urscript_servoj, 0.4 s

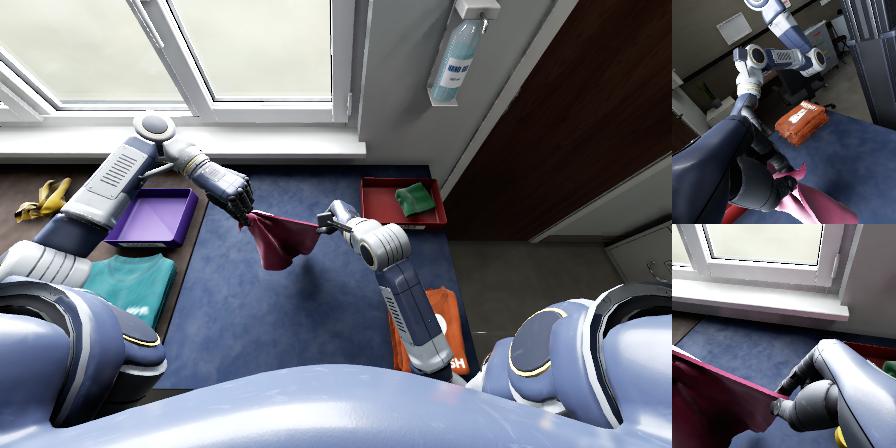R joints 38 -9 -67 118 -4 -65 43, 397 40 242, 7 58 -81, 99 -10 1, 0, tips 14 38 125, 17 51 126, 6 44 65, -10 40 58, -21 39 53. L joints 58 65 -79 76 120 -105 -84, 383 215 297, -28 -25 -93, 33 88 -33, 0, tips 14 -39 124, 17 -52 126, 7 -45 63, -10 -43 56, -22 -42 51. Torso joints 694. Base. Head 0 60. Camera 100 2 778, 50 0 -87, 0 -100 0
servoj([0.6593, -0.1544, -1.1712, 2.0658, -0.0650, -1.1338, 0.7547]) # right
rq_move(255) # right
set_thumb([0.014, 0.038, 0.125]) # right
set_index([0.017, 0.051, 0.126]) # right
set_middle([0.006, 0.044, 0.065]) # right
set_ring([-0.010, 0.040, 0.058]) # right
set_little([-0.021, 0.039, 0.053]) # right
servoj([1.0188, 1.1304, -1.3830, 1.3265, 2.0922, -1.8361, -1.4710]) # left
rq_move(255) # left
set_thumb([0.014, -0.039, 0.124]) # left
set_index([0.017, -0.052, 0.126]) # left
set_middle([0.007, -0.045, 0.063]) # left
set_ring([-0.010, -0.043, 0.056]) # left
set_little([-0.022, -0.042, 0.051]) # left
set_torso([0.694])
set_base([0.000, 0.000, 0.0000])
set_head([0.0011, 1.0505])

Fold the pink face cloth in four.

servoj([0.5653, 0.1357, -1.3016, 2.1690, -0.0836, -1.4698, 0.9353]) # right
rq_move(254) # right
set_thumb([0.021, 0.084, 0.097]) # right
set_index([0.027, 0.009, 0.095]) # right
set_middle([0.006, 0.045, 0.063]) # right
set_ring([-0.011, 0.042, 0.057]) # right
set_little([-0.021, 0.041, 0.051]) # right
servoj([1.0871, 1.1161, -1.4289, 1.4305, 2.0330, -1.7939, -1.4749]) # left
set_thumb([0.021, -0.080, 0.099]) # left
set_index([0.027, -0.009, 0.096]) # left
set_middle([0.007, -0.044, 0.063]) # left
set_little([-0.021, -0.041, 0.052]) # left
set_base([0.000, 0.000, -0.0003])
